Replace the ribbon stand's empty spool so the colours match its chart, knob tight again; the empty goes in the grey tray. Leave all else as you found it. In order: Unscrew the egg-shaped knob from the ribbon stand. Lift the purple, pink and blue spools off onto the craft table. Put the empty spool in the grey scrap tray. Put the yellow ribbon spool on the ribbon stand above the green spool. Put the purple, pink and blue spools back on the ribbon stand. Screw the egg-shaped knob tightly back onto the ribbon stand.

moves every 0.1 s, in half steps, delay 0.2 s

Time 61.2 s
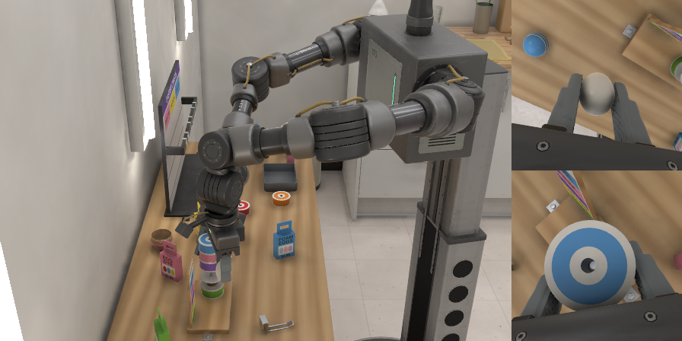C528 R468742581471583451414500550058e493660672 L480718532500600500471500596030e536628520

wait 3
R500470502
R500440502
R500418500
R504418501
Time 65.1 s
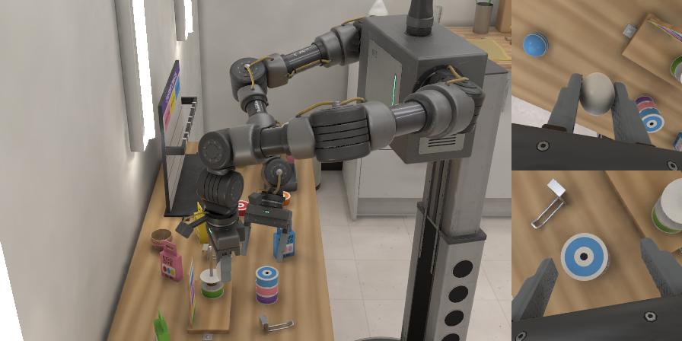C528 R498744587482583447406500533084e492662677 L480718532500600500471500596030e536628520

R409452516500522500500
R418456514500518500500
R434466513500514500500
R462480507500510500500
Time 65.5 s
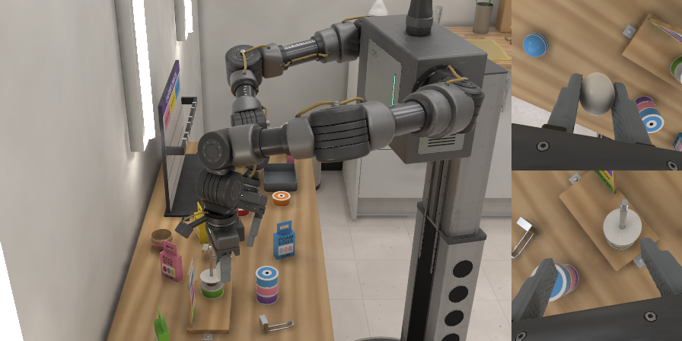C528 R480734590474583450411500546084e488654681 L480718532500600500471500596030e536628520

R485492503
hold
hold
hold
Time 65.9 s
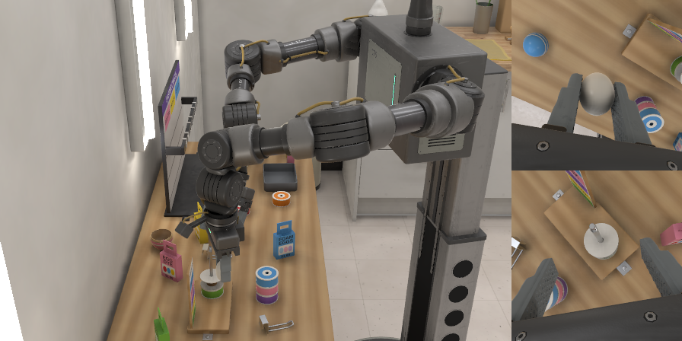C528 R473731591472583452414501551084e488651683 L480718532500600500471500596030e536628520

R495528493
R489558482
R485584473
R482590468
R484590470500500502500
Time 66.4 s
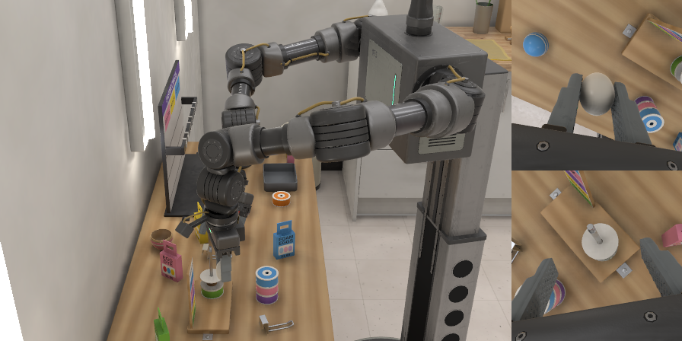C528 R472736590472583452414500551084e489655681 L480718532500600500471501596030e536628520

R485578475
R487566481
R491554486
R496532491
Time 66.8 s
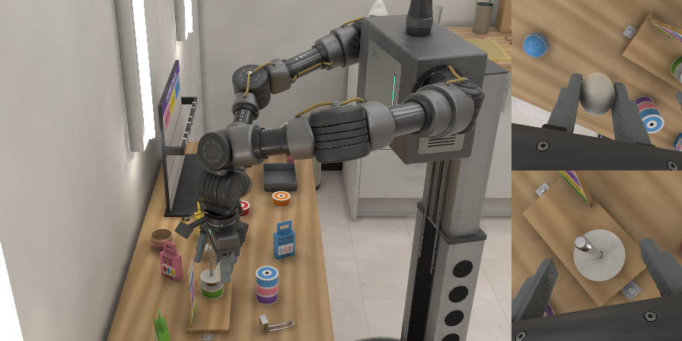C528 R469753584472583452414500551084e495667673 L480718532500600500471500596030e536628520

hold
hold
R502500502500500500471
hold
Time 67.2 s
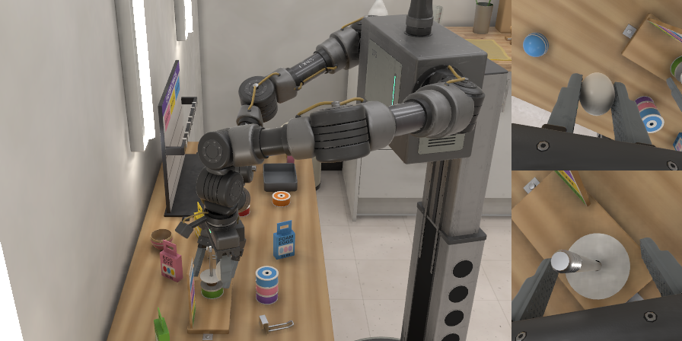C528 R468761581471583452414500551084e498672669 L480718532500600500471500596030e536628520

hold
hold
R500500500500500500495
hold
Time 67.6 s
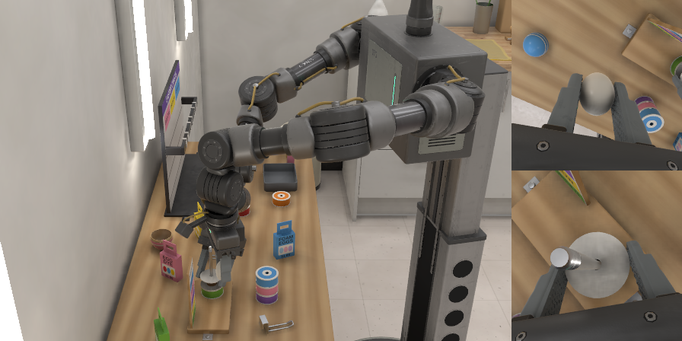C528 R468761582471583452414500551057e498672669 L480718532500600500471500596030e536628520

hold
R500498498497500495500
R500496498496498491500
R500494498496498491500
hold
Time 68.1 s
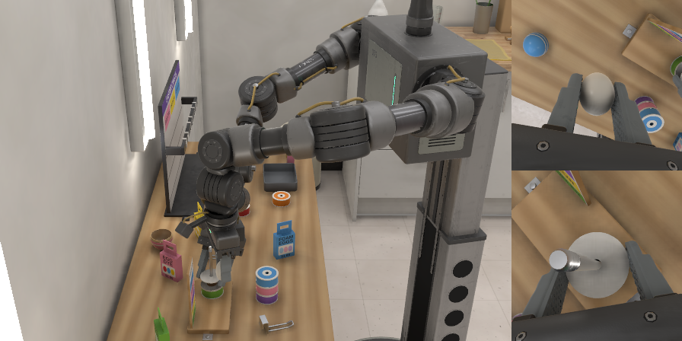C528 R468761581473583451414502551056e498672669 L480718532500600500471500596030e536628520

R500492498501502504500
R500484500504502509500
R500460500504500509500
R500438500
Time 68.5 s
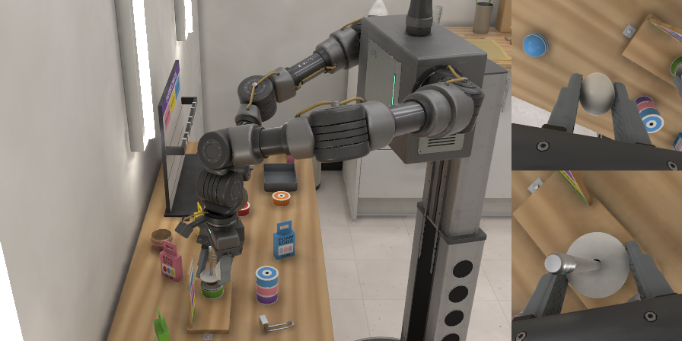C528 R468760581474583451414503551057e498672670 L480718532500600500471500596030e536628520

R498420500e478440510
R500416500e479438512
R500412500e481438513
R502414500e484438507
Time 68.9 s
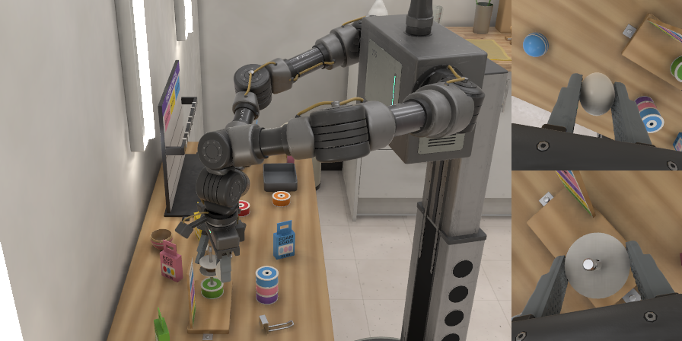C528 R468747581471583452414500551057e495664671 L480718532500600500471500596030e536628520

R500418500e488444510
R500428500e490448508
R500456500e495468505
Re498486502
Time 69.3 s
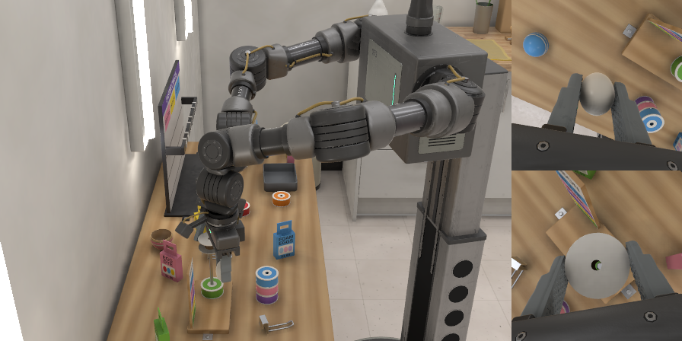C528 R468730581471583452414500551057e491652673 L480718532500600500471500596030e536628520

hold
hold
hold
R504478521500512500500
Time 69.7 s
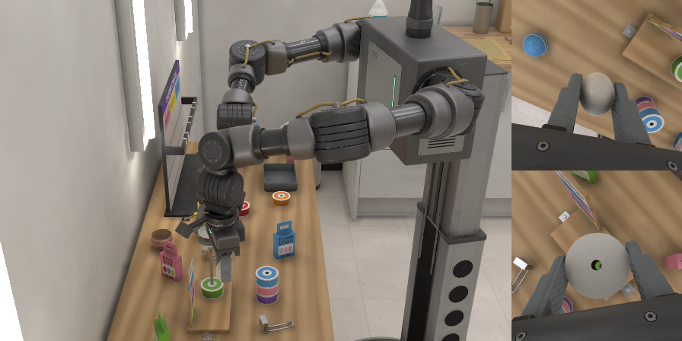C528 R468727581472583452414500551057e491648673 L480718532500600500471500596030e536629520

R509460545500524500500
R518462575500540500500
R524482596500552500500
R526500607500560500500
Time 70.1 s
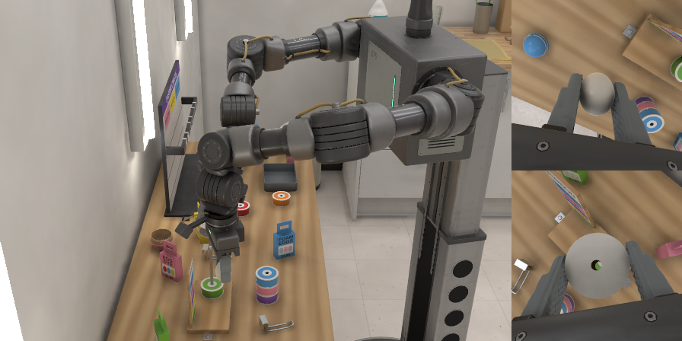C528 R469722587466583455420500560057e489646676 L480718532500600500471500596030e536629520

R527508611500562500500e496490509
R529512610502562498500e505468487
R529510612502562500500e511446467
R531510612502562500500e520430453
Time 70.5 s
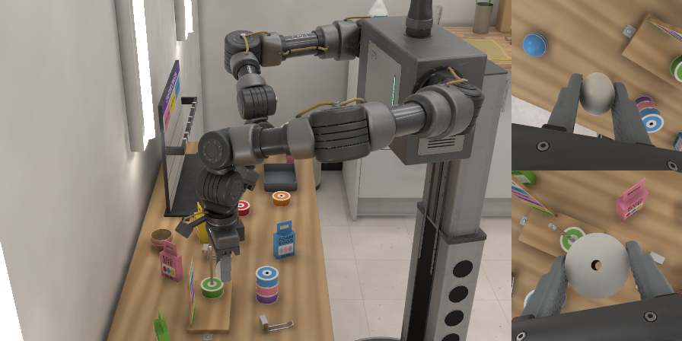C528 R473721605453583468445501583057e487644682 L480718532500600500471500596030e536629520

R530510614502562500500e524426452
R531510618502564498500e531428445
R531512618502564498500e533436447
R534512617502564498500e532446453
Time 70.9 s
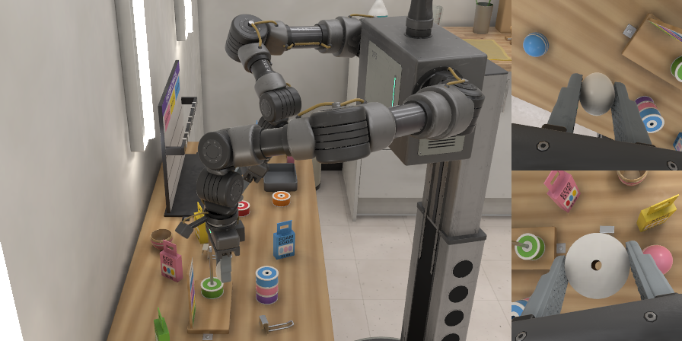C528 R480723630444583492488501599057e490632675 L480718532500600500471500596030e536629520

R534510615502564498500e523470468
R536510617502564498500e516478479
R536510617502564500500e505490495
R538512616502564500500e494504511
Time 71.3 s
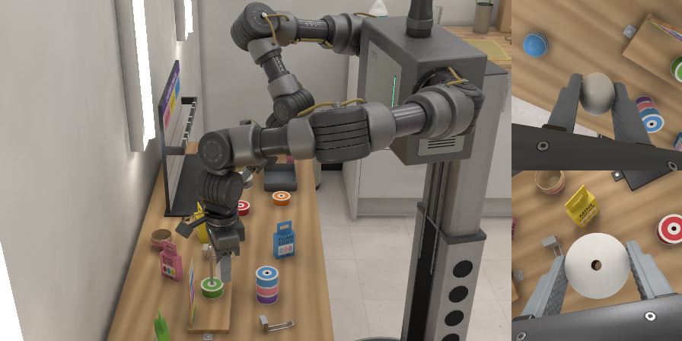C528 R486725652447583516530501595057e496622667 L480718532500600500471500596030e536629520

R538512614502564498500e482512531
R539512612500562498500
R540512614500562498500
R541512612500562500500
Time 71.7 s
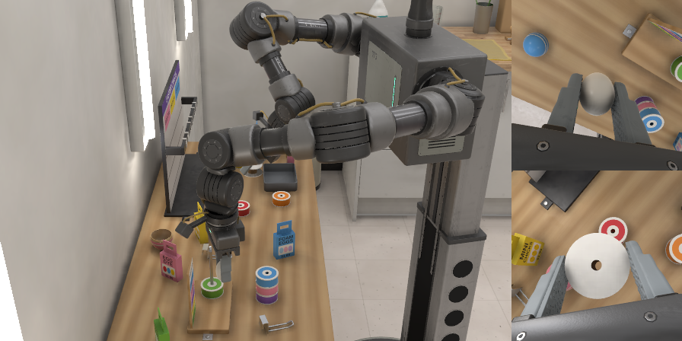C528 R493728674458583537567500574057e495621669 L480718532500600500471500596030e537629520

R540510608502562500500
R542510608502562500500
R542510606500562498500
R542508606500562498500
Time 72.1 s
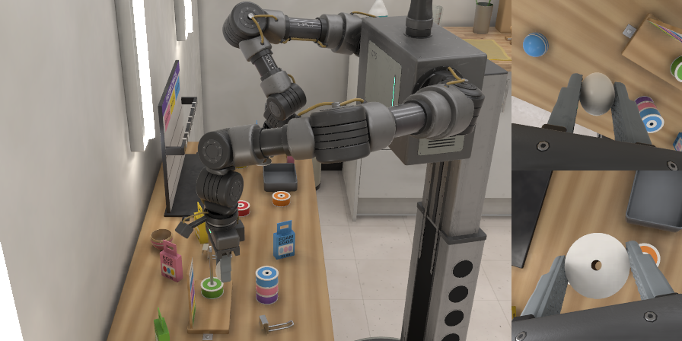C528 R501730696477583551592501540057e489624682 L480718532500600500471500596030e536629520

R542510606500562500500
R542514606500560500500
R541522600500558500500
R537544589500554500500e511552641
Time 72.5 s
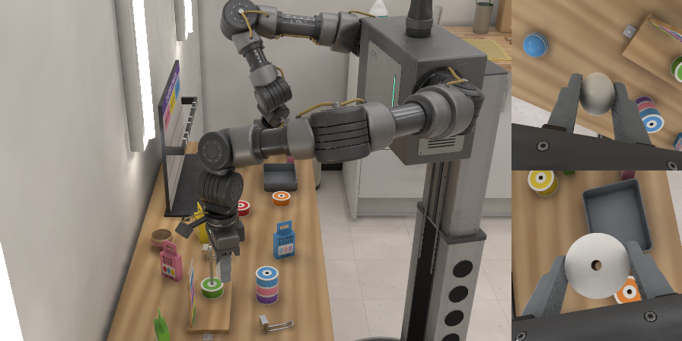C528 R509732718501583556600500498057e485627704 L480718532500600500471500596030e537629520

R532564576500546500500e516572626
R518572551500530500500e515576580
R507566524500514500500e511572545 Le500500500
R503542505e506552520
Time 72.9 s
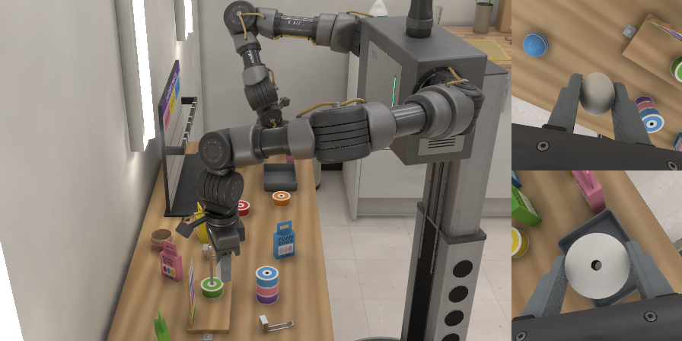C528 R516741735520583552593500464057e486636731 L480718532500600500471500596030e537629520

hold
hold
hold
hold
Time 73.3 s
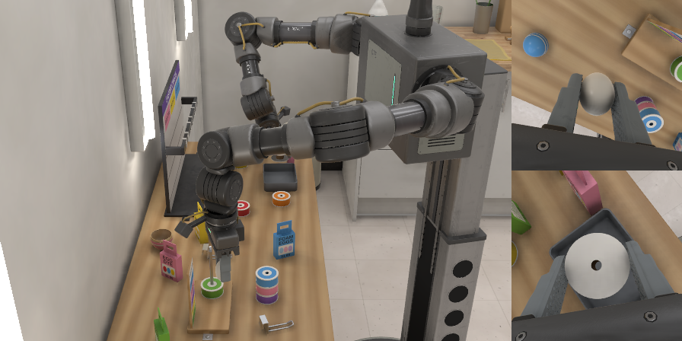C528 R516749737522583552592500461057e487646737 L480718532500600500471500596030e536628520

R500524502
R502548502
R504566501
R504568501500500502500e507564497
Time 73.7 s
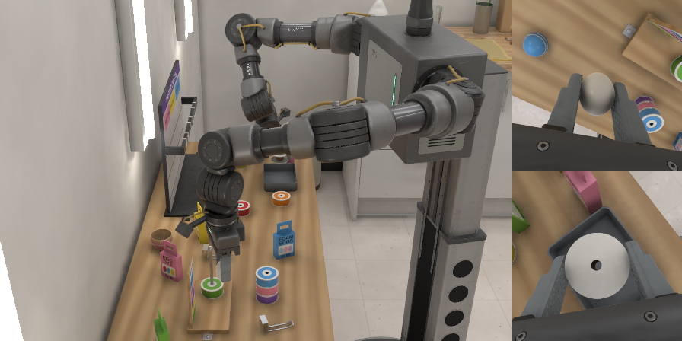C528 R516752737522583552592500461057e487647737 L480718532500600500471500596030e536628520

R502564500e511564506
R502554502
R500540502
R500528500
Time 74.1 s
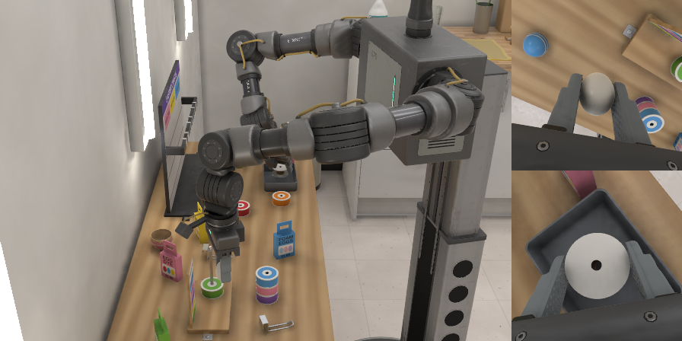C528 R517765737522583552592500461057e489659736 L480718532500600500471500596030e537629520

R500518498
R500512498500500500512
hold
R500504500
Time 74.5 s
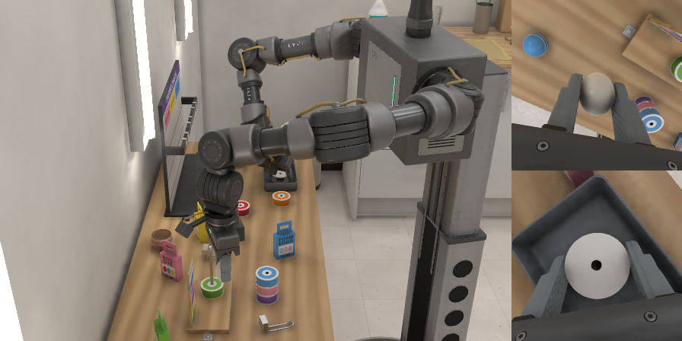C528 R517770737522583552592500461057e490664736 L480718532500600500471500596030e537629520

hold
hold
R500498500
hold
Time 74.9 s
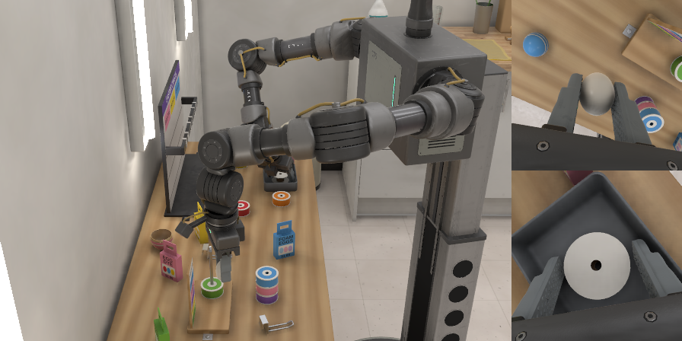C528 R517771737522583552592500461069e490665735 L480718532500600500471500596030e537629520

hold
hold
R500468500
R500434502500500500514
R493410505
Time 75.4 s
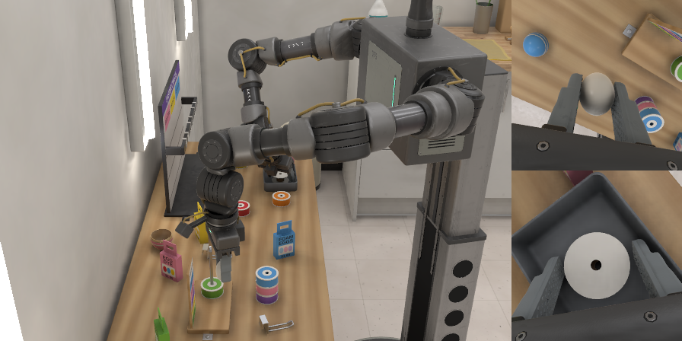C528 R517770737522583552592500461069e490665735 L480718532500600500471500596030e537629520

R481408515
R453434533
R422466552500502498500e511448539
R406492563500504498500
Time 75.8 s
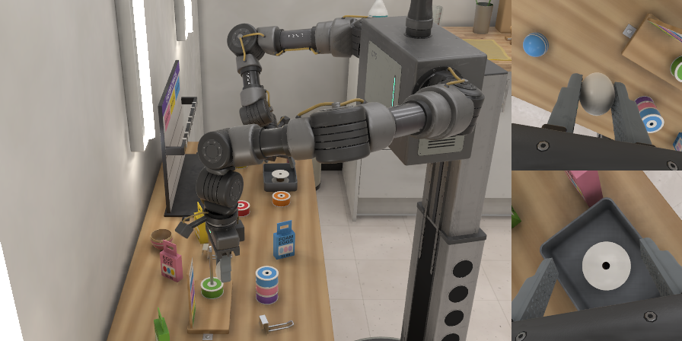C528 R515755738521583551592501461083e489653741 L480718532500600500471500596030e536629520

R404500564
R404504564500502502500
R406502563
R415502557502502502500
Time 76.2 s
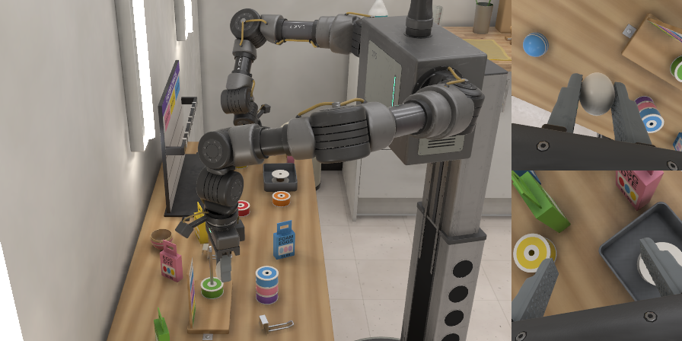C528 R498751749523583551591499459083e491646748 L480718532500600500471500596030e537629520

R432502546
R458504526
R484502511
hold
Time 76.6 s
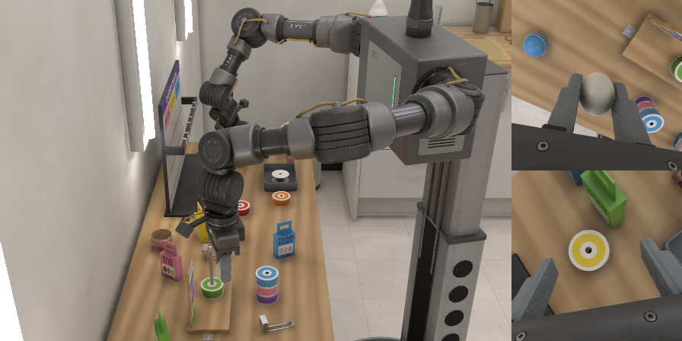C528 R481752760524583551590500457083e492646749 L480718532500600500471500596030e537629520

R502498498500500500500
hold
hold
R503526507e505522505
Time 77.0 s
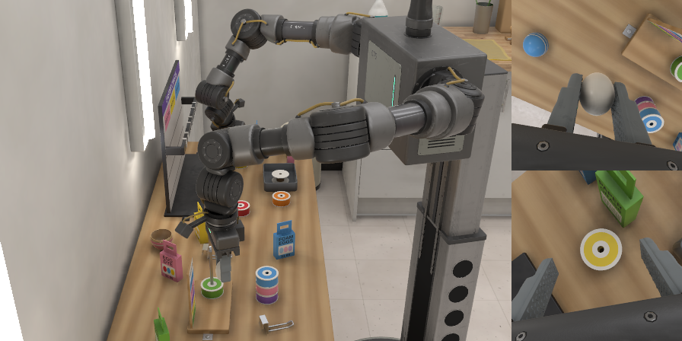C528 R479752761523583551591500458083e492646748 L480718532500600500471500596030e536629520

R507552516e510548510
R512570523e512568511
R510572522e516566509 L500498502
R510566520e513560505
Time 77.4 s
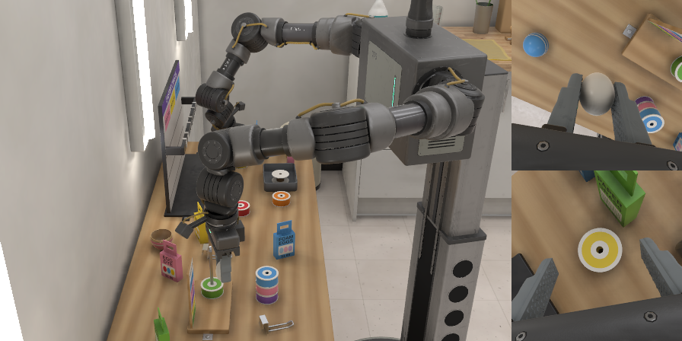C528 R480757762524583551591500458083e492651749 L480718532500600500471500596030e537629520

R507552516e512546502
R505530507e508528502
hold
hold
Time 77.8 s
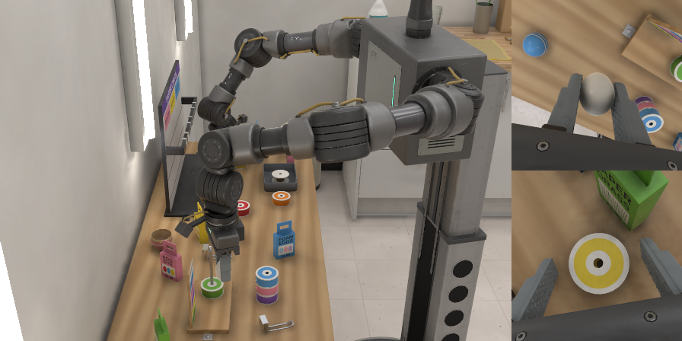C528 R481768766524583551590500457083e495663750 L480718532500600500471501596030e536629520

R500500500500500500471
hold
hold
hold
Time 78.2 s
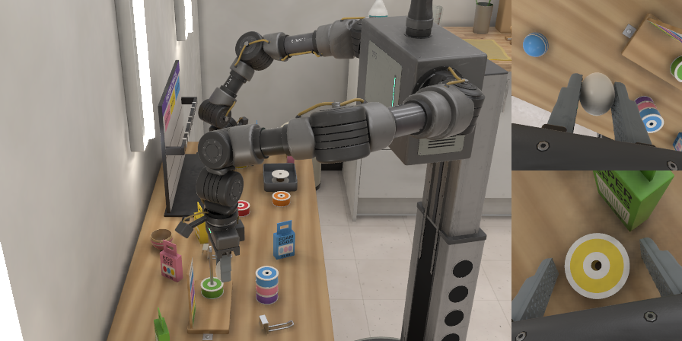C528 R482771767524583551591500457083e495664750 L480718532500600500471500596030e536629520

hold
hold
hold
R500498500500500500496
hold
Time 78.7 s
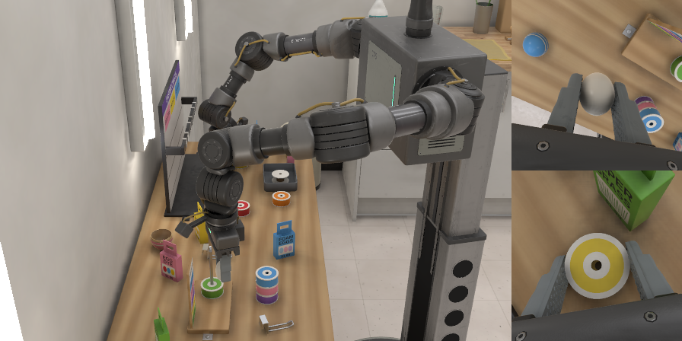C528 R482771767524583551591500458057e495665750 L480718532500600500471500596030e536629520

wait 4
R498472491500498500500
R494444478500496500500
R496424456500486500500
R504424438500476500500
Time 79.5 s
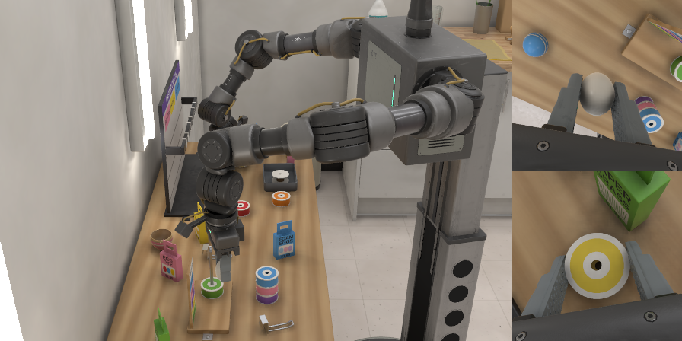C528 R481768766523583551591500458057e495663750 L480718532500600500471500596030e536629520

R508424420500466500500e483442482
R511432413500460500500e474438458
R511436406500456498500e466434434
R511440404500456498500e466434416 Le500502500
